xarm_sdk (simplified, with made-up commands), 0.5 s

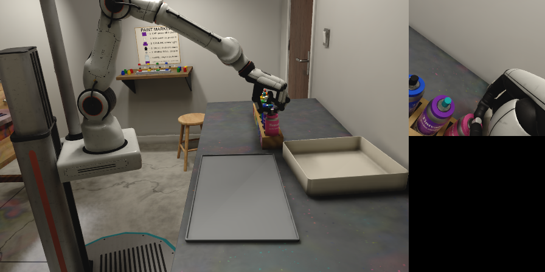R 696 -160 133, 9 -3 -100, 94 -33 9, 0, tips 25 51 154, 26 81 156, 9 64 89, -14 61 80, -31 59 72. Base. Camera 142 -1244 517, 23 90 -36, 96 -27 -6
arm.set_servo_cartesian([696.0, -160.4, 133.4, 174.7, -0.2, 70.4])
arm.set_gripper_position(0)
arm.move_thumb(24.7, 51.3, 153.7)
arm.move_index(26.3, 80.5, 156.5)
arm.move_middle(8.9, 63.9, 88.8)
arm.move_ring(-14.3, 61.1, 79.6)
arm.move_little(-31.1, 59.4, 72.2)
base.move(0.0, 0.0, 0.0)

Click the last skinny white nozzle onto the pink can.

arm.set_servo_cartesian([696.0, -160.6, 136.3, 174.8, -0.2, 70.4])
arm.set_gripper_position(29)
arm.move_thumb(24.5, 47.6, 154.1)
arm.move_index(26.0, 84.2, 156.8)
arm.move_middle(9.0, 63.5, 89.0)
arm.move_ring(-14.7, 60.8, 79.7)
arm.move_little(-30.4, 59.1, 72.6)
base.move(0.0, -0.2, 0.0)
